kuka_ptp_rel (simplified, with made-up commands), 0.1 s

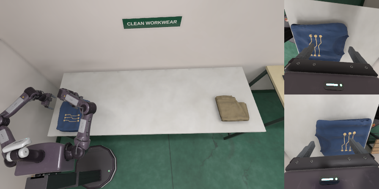R joints 116 21 -114 85 -72 23 70, 550 -83 252, 6 7 -100, -99 11 -6, 107. L joints 106 29 -102 77 -84 16 41, 576 156 252, 4 -8 -100, 99 -10 5, 108. Torso joints 757. Base. Camera -86 -698 1554, 44 -1 -90, -11 -99 -4

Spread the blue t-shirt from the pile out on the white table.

R: PTP_REL {A1 -0.11, A2 -0.17, A3 -0.11, A4 -0.39, A5 0.04, A6 0.12, A7 -0.20}
L: PTP_REL {A1 -0.08, A2 -0.23, A3 -0.11, A4 -0.46, A5 0.03, A6 0.09, A7 -0.23}
SET_base({forward 11.9, left 1.2, turn_left -0.24})
